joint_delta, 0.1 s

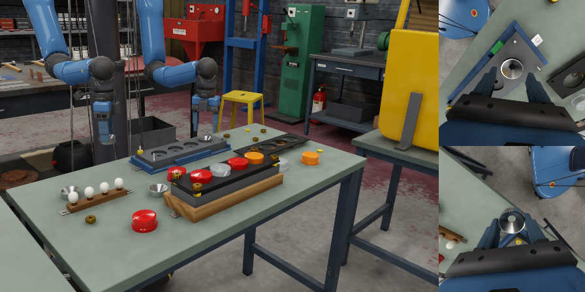R joints -37 20 83 0 -103 -48, 463 73 98, 0 0 -100, -100 9 0, 52. L joints 36 -2 109 0 -108 -56, 355 414 85, 0 0 -100, 34 94 0, 63. Torso joints 769. Base. Camera 1698 269 525, -93 14 -35, 14 99 3

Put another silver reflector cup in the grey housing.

R500502496500502500494 L500502497500501500500 B502501502
